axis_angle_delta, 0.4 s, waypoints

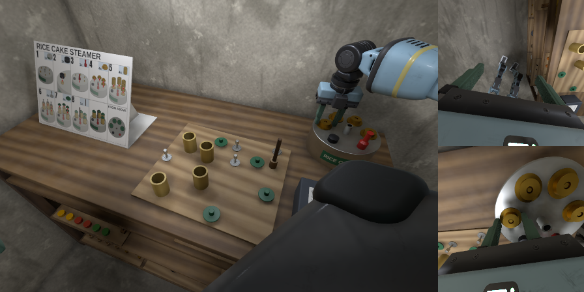R 406 -651 105, 0 0 -100, -77 -64 0, 43. L 376 163 291, 0 0 -100, 28 -96 0, 110. Base. Head -36 45. Camera 170 -48 536, 57 -42 -71, -59 -81 0

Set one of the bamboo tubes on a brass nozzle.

right position: 0.9 1.9 3.3
left position: 0.0 0.0 0.0
base: 0.0 0.0 0.0
head: 0.1 0.0
